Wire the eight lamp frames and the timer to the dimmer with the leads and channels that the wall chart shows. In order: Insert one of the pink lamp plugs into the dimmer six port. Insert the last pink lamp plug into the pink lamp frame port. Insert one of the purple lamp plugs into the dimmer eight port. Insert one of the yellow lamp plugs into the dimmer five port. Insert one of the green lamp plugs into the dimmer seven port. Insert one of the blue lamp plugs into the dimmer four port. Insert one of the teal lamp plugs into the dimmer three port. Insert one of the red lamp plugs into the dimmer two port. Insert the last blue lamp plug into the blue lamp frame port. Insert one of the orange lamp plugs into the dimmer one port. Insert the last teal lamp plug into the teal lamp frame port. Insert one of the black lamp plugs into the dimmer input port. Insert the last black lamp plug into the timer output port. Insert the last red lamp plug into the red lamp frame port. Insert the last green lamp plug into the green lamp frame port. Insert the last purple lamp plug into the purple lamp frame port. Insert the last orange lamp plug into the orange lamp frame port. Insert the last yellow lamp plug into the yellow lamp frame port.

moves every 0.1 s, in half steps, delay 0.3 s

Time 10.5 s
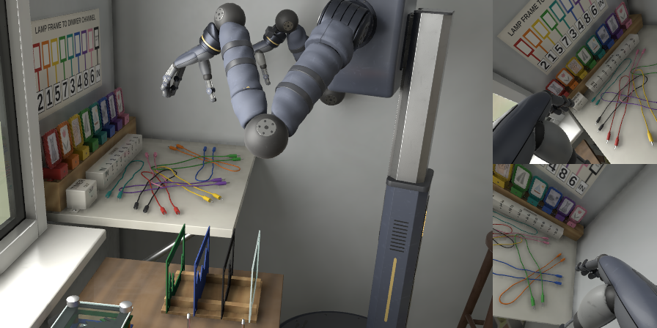C520 R510589705500600500408500539096t515488623i521606624m504606625r487607622l472604602e581599721 L470579595500600500592500461096t515512623i521394624m504394625r487393622l472396602e515585532

hold
B500500502
B500500507
B500500514
B500500522
R499500498 L501500497 B500500529
B500500535
B500500541
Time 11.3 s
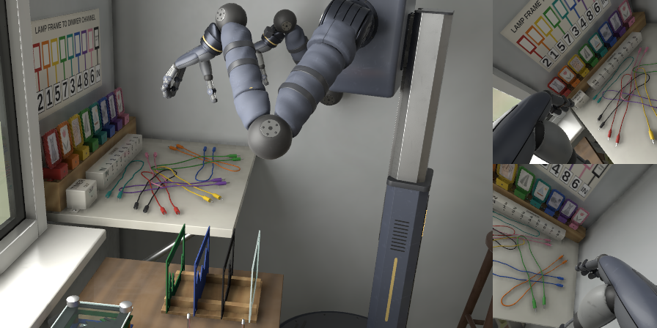C520 R507589702500600500406500535096t515488623i521606624m504606625r487607622l472604602e577599720 L471579591500600500594500465096t515512623i521394624m504394625r487393622l472396602e519585529

L499500498 B500500548
R499500498 B500500554
B500500559
B500500563
L502500499 B500500568
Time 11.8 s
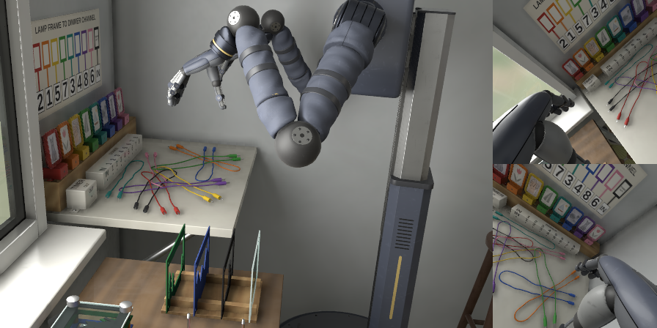C520 R495589686500600500402500519096t515488623i521606624m504606625r487607622l472604602e561599716 L478579570500600500598500481096t515512623i521394624m504394625r487393622l472396602e536585517

B500500572
B500500575
B500500578
B500500580
L502500499 B500500582
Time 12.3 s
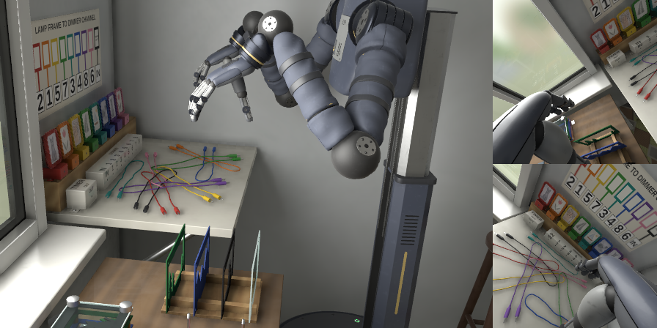C520 R482589657500600500400500493096t515488623i521606624m504606625r487607622l472604602e538599703 L496579541500600500600500507096t515512623i521394624m504394625r487393622l472396602e565585505

R502498499 B500500584
B500500585
B500500584
R500500500 B500500583
B500500582
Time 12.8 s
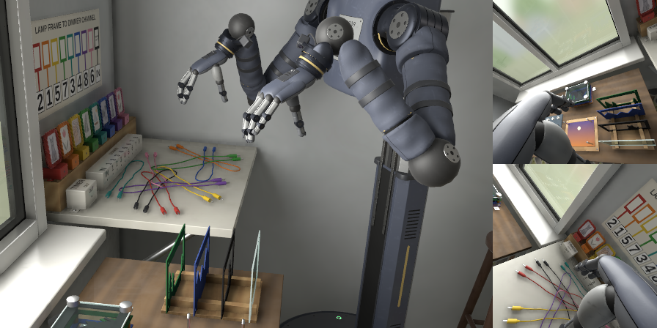C520 R476589620500600500407500462096t515488623i521606624m504606625r487607622l472604602e515599681 L526579514500600500593500538096t515512623i521394624m504394625r487393622l472396602e603585501

B500500580
B500500578
B500500575
B500500571
B500500566
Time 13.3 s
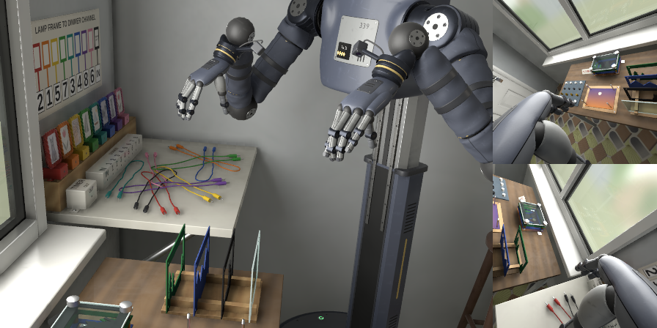C520 R483589584500600500423500436096t515488623i521606624m504606625r487607622l472604602e501599654 L562579498500600500577500564096t515512623i521394624m504394625r487393622l472396602e639585509

B500500562
L498498501 B500500557
R499500503 B500500551
B500500545
B500500539
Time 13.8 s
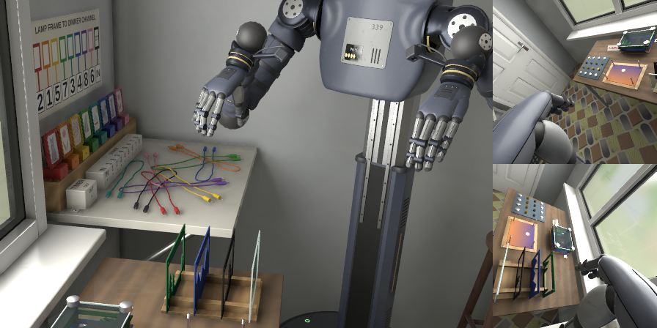C520 R496589557500600500441500419096t515488623i521606624m504606625r487607622l472604602e496599629 L593579493500600500559500581096t515512623i521394624m504394625r487393622l472396602e665585523

L498500501 B500500533
B500500526
B500500519
R498500501 L498500501 B500500512
hold
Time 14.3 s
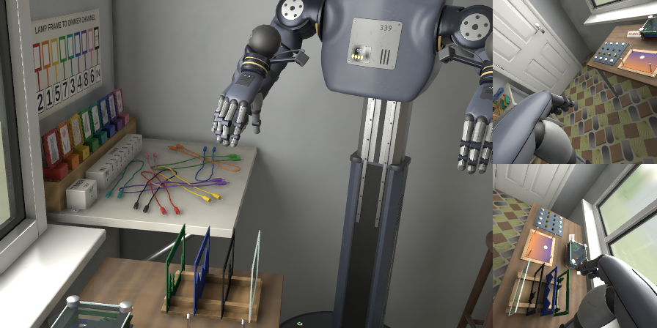C520 R506589544500600500453500412096t515488623i521606624m504606625r487607622l472604602e496599615 L611579494500600500547500588096t515512623i521394624m504394625r487393622l472396602e679585533

R499500503 B502500494
B505500479
L496500500 B508500463
R494502500 B511500449
B513499439
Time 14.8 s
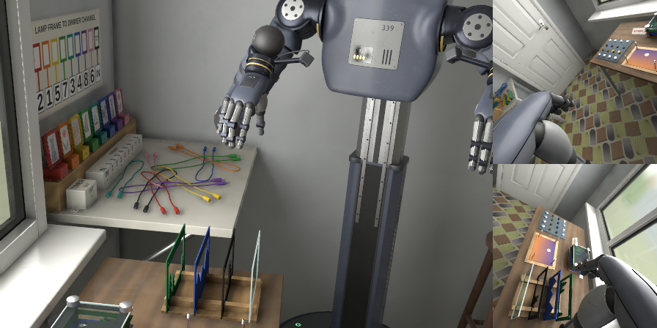C520 R505589544500600500453500412096t515488623i521606624m504606625r487607622l472604602e495599615 L611579494500600500547500588096t515512623i521394624m504394625r487393622l472396602e678585532

L496500500 B515499432
B516499429
B516499430
B514499435
B513499444
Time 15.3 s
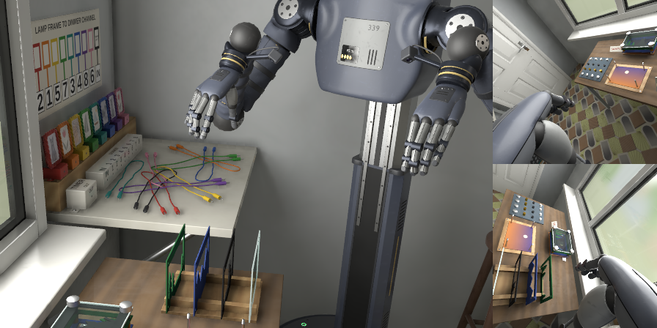C520 R485589560500600500434500425096t515488623i521606624m504606625r487607622l472604602e493599632 L576579487500600500566500575096t515512623i521394624m504394625r487393622l472396602e651585510

B510499455
B507500469
R504498499 L504498500 B503500486
L508498499
hold
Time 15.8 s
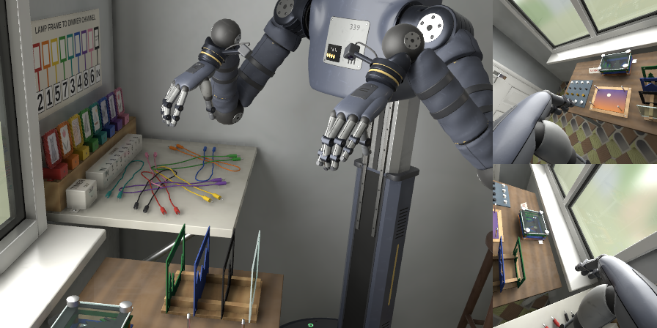C520 R471589578500600500421500439096t515488623i521606624m504606625r487607622l472604602e493599647 L546579489501600500579500561096t515512623i521394624m504394625r487393622l472396602e625585496

R502500499 L502500499
hold
hold
hold
hold
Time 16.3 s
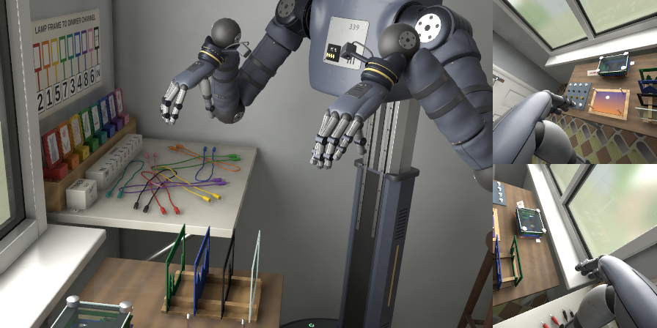C520 R472589578500600500420500439096t515488623i521606624m504606625r487607622l472604602e493599647 L547579488500600500580500561096t515512623i521394624m504394625r487393622l472396602e624585496

hold
R500506500e500506500 L500506500e500506500
R500520500e500520500 L500520500e500520500
R500536500e501536502 L500536500e501536502
R500548500e504544505 L500548500e504544505
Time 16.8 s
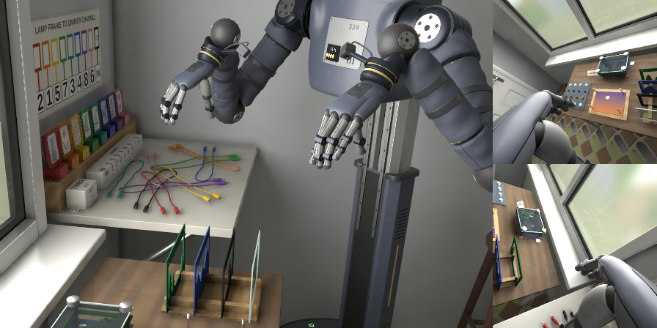C520 R472589578500600500420500439096t515488623i521606624m504606625r487607622l472604602e493600647 L547579488500600500580500561096t515512623i521394624m504394625r487393622l472396602e624585496

R500552500e505544507 L500552500e506544504
R500546500e501544504 L500546500e503544503
R500540500e500542500 L500540500e500542500
R498534501e496540495 L500534500e497538497
R498522501e492532490 L500522500e490530491
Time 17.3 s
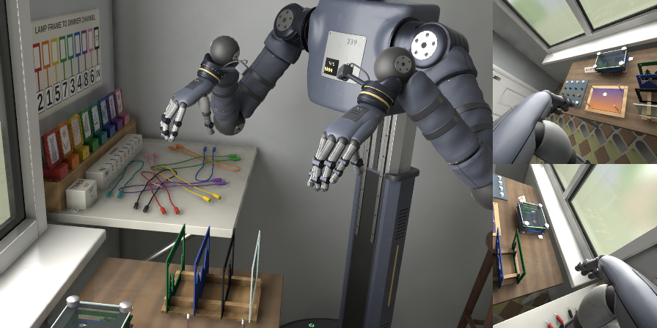C520 R472602578500600500420500439096t515488623i521606624m504606625r487607622l472604602e494611648 L547591488500600500580500561096t515512623i521394624m504394625r487393622l472396602e625597497

R500508500
hold
hold
hold
hold
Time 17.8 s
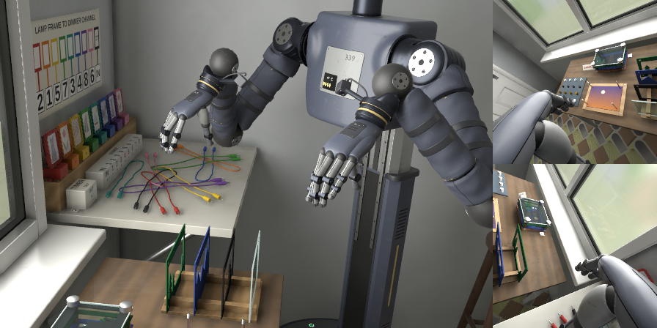C520 R471606578500600500420500439096t515488623i521606624m504606625r487607622l472604602e493617647 L547596488500600500580500561096t515512623i521394624m504394625r487393622l472396602e624603495

Rm500499500
Ri498500500m500488501r500494501l500499500
Ri496500500m500457488r500467498l502482507
Ri495500500m501443464r502439474l505451500
Rm502459455r502447453l507439474
Ri498500500m502482467r504472453l505458452
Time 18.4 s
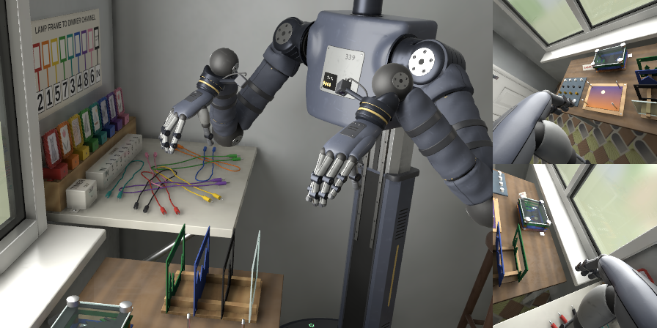C520 R472607578500600500420500439096t515488623i520606624m504597626r487602622l472602603e493617647 L547596488500600500580500561096t515512623i521394624m504394625r487393622l472396602e624603496

Rm501496487l503486463
Rm500498493r500499492l500500482
Rr500500498l500501496
R499502503500502500500m500500497r500500498l500501497
R487510516497512497500r500500498e504502522
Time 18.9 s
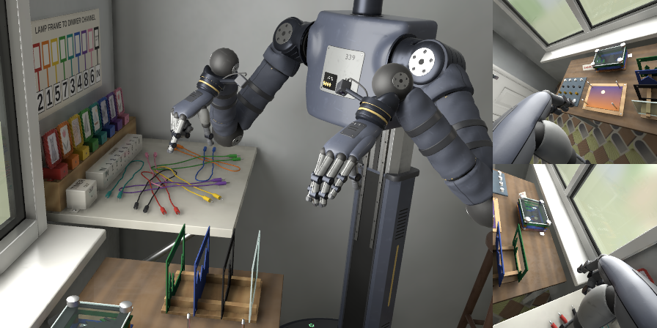C520 R472607578500600500420500439072t515488623i515605624m506544578r490539570l478538564e493617647 L547596488500600500580500561096t515512623i521394624m504394625r487393622l472396602e624603496

R467522542490530491500r500500498e510502556
R447532569485548489500r500500498l501500500e518498587
R436534590481558490500e522490605
R438528596483558494500r500501499e523482607
R448516584484550497500e519478591
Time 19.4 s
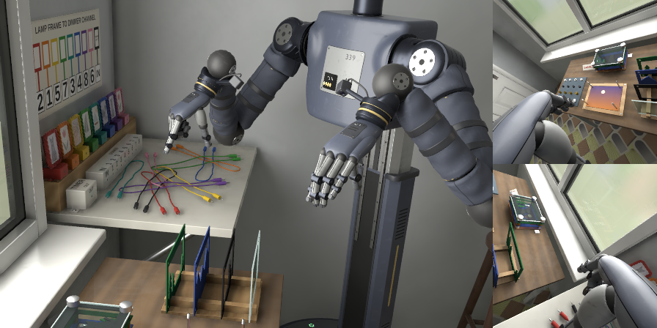C520 R467610584504600495412501453072t515488623i515606624m506544574r490539568l478539560e495617658 L547596488500600500580500561096t515512623i521394624m504394625r487393622l472396602e624603496

R464506556489534500500e512480562
R482502526496516501500e505488530
R494500507
R500500500
R500500500500500500500
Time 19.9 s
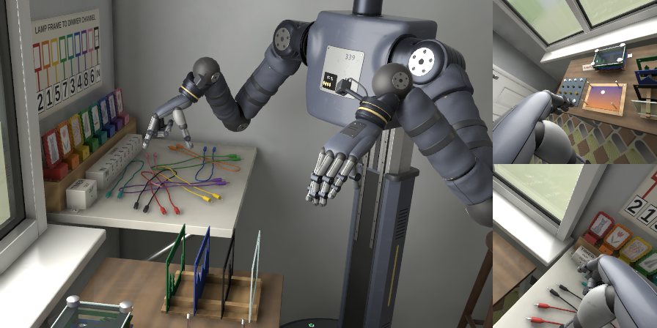C520 R453615603503598479400502493072t515488623i515606624m506544574r490540566l479539560e500613678 L547596489500600500580500561096t515512623i521394624m504394625r487393622l472396602e624603496

hold
R498500501498502501500
R493498505497510503500e510512488
R482494513493522505500e524528474
R472494528490536508500e541540461 L500500500
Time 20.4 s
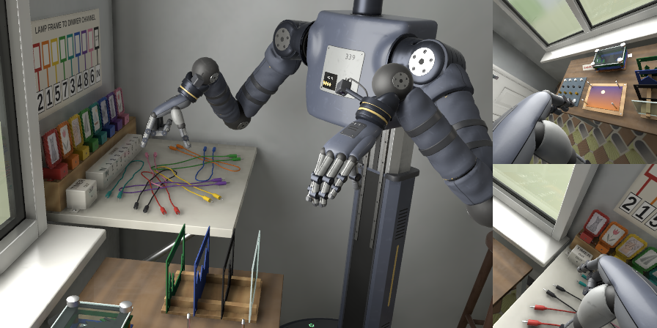C520 R453615604502598479400501495072t515488623i515606624m506544574r490540566l479539560e500613678 L547596488500600500580500561096t515512623i521394624m504394625r487393622l472396602e624603496

R470500545490546508500e556546451
R476510560491554505500e564546444
R486518570494556500500e566540443
R497522567497550499500e558530450
R503520552499538498500e544520464
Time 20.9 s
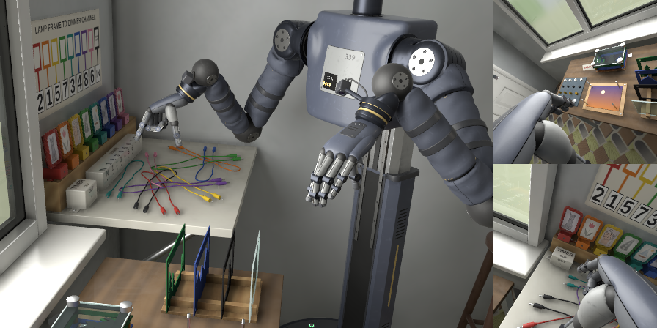C520 R446615613489595472404497530072t515488623i515606624m506544574r490540566l479539560e512623667 L547596488500600500580500561096t515512623i521394624m504394625r487393622l472396602e624603496

R505512530501522497500e524510478
R502506512
hold
hold
hold
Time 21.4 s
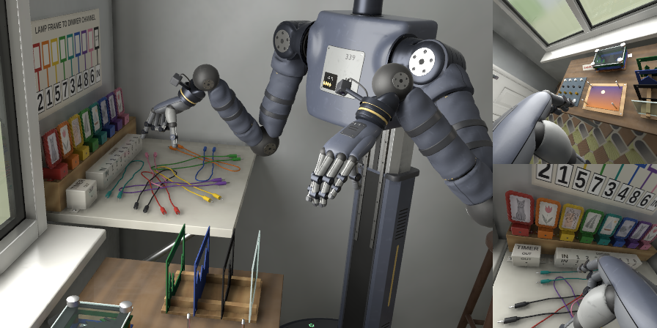C520 R445619624483595475417500555072t515488623i515606624m506544574r490540566l479539560e522628659 L547596488500600500580500561096t515512623i521394624m504394625r487393622l472396602e624603496

R500500500
R497506510500508500500e510504488
R492522529498524501500e527510469
R492538548499538498500e542514452
R501550559502544495500e551512442
R508552557505542496500e550508445
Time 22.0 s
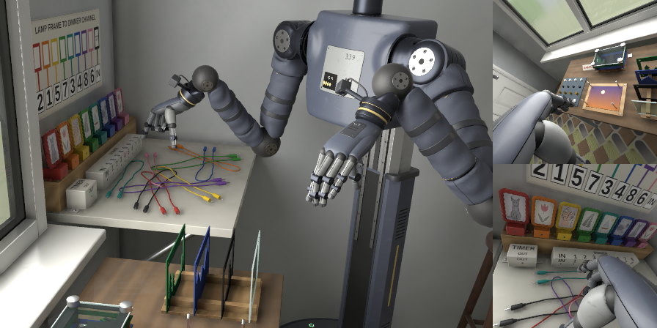C520 R444621627481595476422500562072t515488623i515606624m506544574r490540566l479539560e524629656 L547596488500600500580500561096t515512623i521394624m504394625r487393622l472396602e624603496

R511542541505530496500e536506461
R508520521503516497500e518502480
Re506500493
R501500502
hold
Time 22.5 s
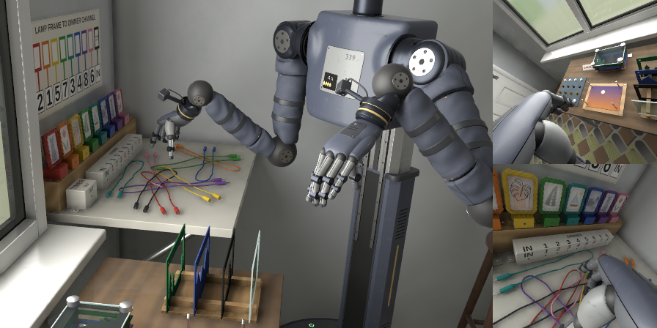C520 R446632639479596485444501583072t515488623i515606624m506544574r490540566l479539560e535631645 L547596488500600500580500561096t515512623i521394624m504394625r487393622l472396602e624603496

Rt500502500i500499500
R498502507501506502500t500510502i500491502
R496506518499514503500t500513501i500488501
R494512541497530503500t500513499i500485496
R490516564494548507500t500511493i500488491
R488520575493558509500t500512486i501487483
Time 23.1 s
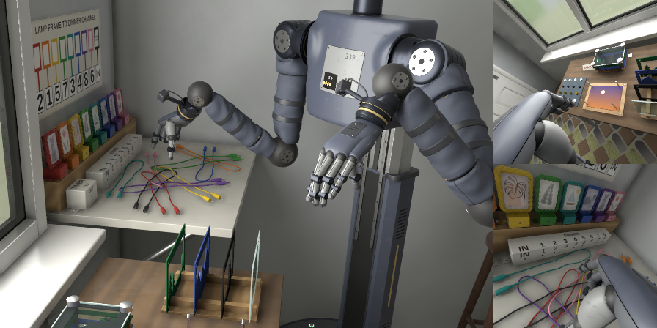C520 R445632641477596486447500585062t515494624i515599625m506544574r490540566l479539560e535630644 L547596488500600500580500561096t515512623i521394624m504394625r487393622l472396602e624603496

R487522580495562508500t501511485i501489487e476498481
R486522582495566510500t501511489i501490493e467498485
R484522583497566510500t501512495i501490499e460496485
R486522582500566511500t500507498i500495500e454492485
R486522582500566511500t500503499i500495499e449490489
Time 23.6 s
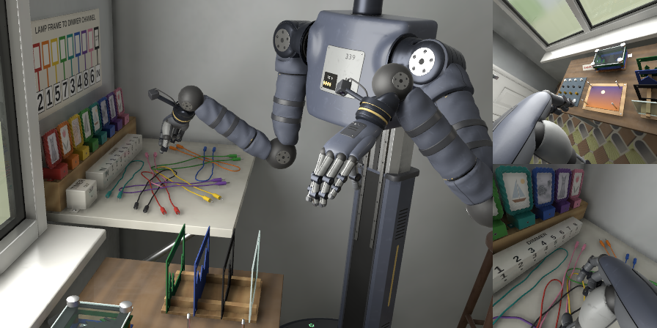C520 R442637659466594494492503600030t516515610i516576608m506544574r490540566l479539560e530630639 L547596488500600500580500561096t515512623i521394624m504394625r487393622l472396602e624603496

R484522583500566511500i500497500e440486495
R483522581502564512500e434482501
R483522579504562511500t501503500i500499500e432480506
R484524577505560509500t501500500i500499499e430476513
R485530568505550507500t500503499i500496498m500500499r500500499l500500499e439478519
